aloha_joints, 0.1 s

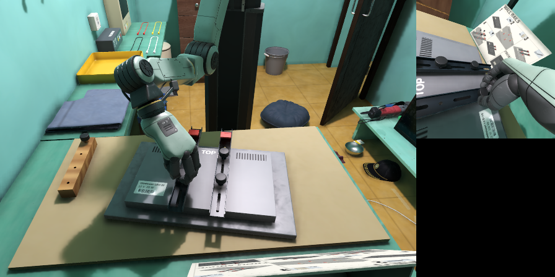R joints 14 27 83 34 -93 -61, 676 -23 108, 1 0 -100, 59 81 1, 21, tips 20 35 149, 31 75 150, 8 75 150, -13 48 79. Torso joints 684. Base. Camera 1128 142 595, -76 -16 -62, -20 98 -1
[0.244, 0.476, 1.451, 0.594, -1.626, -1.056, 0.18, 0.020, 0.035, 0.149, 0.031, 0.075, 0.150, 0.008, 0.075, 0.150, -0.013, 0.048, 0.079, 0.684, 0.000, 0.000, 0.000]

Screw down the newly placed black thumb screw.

[0.240, 0.454, 1.485, 0.571, -1.600, -0.979, 0.03, 0.022, 0.055, 0.143, 0.030, 0.067, 0.147, 0.007, 0.068, 0.147, -0.013, 0.048, 0.075, 0.684, 0.000, 0.000, 0.000]
